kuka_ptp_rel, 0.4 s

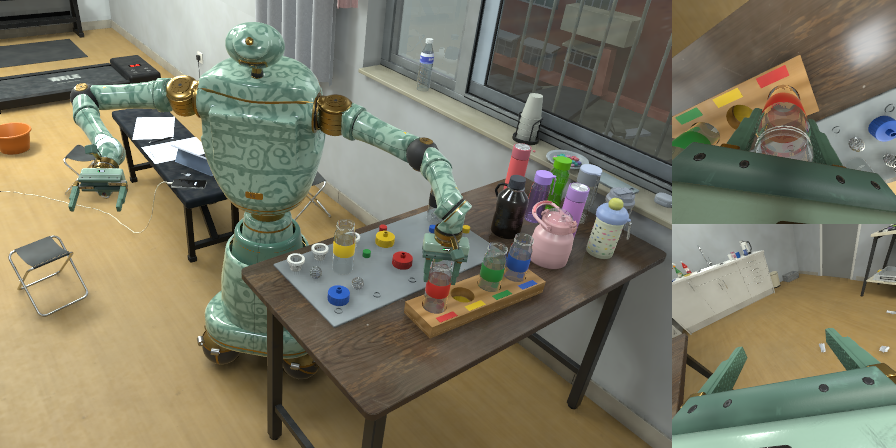R joints 70 83 -75 129 12 -36 -88, 558 -311 975, 92 25 -30, 26 -97 -1, 110. L joints 88 68 -74 56 119 -108 27, 511 613 885, 1 0 -100, 8 -100 0, 60. Torso joints 246. Base. Camera 1811 528 1840, -83 -13 -54, -19 98 6

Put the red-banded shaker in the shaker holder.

L: PTP_REL {A1 -1.11, A2 -0.27, A3 0.03, A4 -0.46, A5 -0.59, A6 1.56, A7 -0.97}
L: GRIP(50.0)
